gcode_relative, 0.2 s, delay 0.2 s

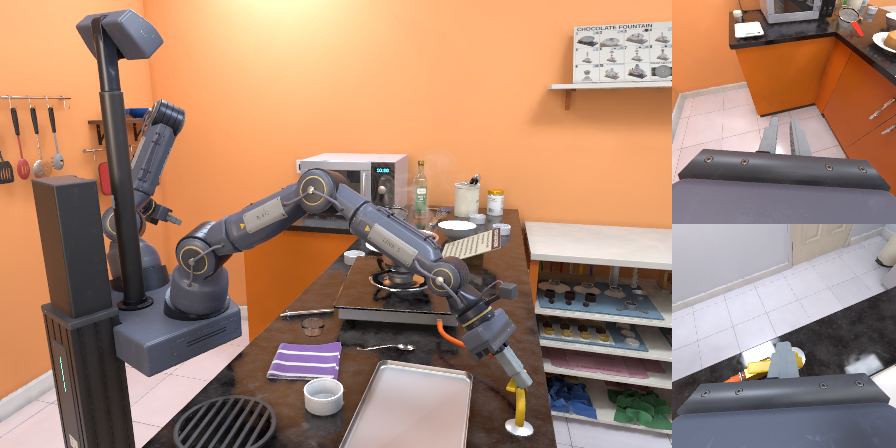R 218 -916 947, 4 -68 -74, -100 -5 0, 0. L 346 397 1025, 83 11 -54, 8 -99 -7, 16. Base. Camera -588 -1182 1430, 73 64 -24, 65 -76 -1

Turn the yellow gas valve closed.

T1 G91 G1 X12.4 Y15.7 Z-1.2
T2 G91 G1 X-0.3 Y-0.4 Z0.2
M100 (base) -0.2 0.4 -0.1
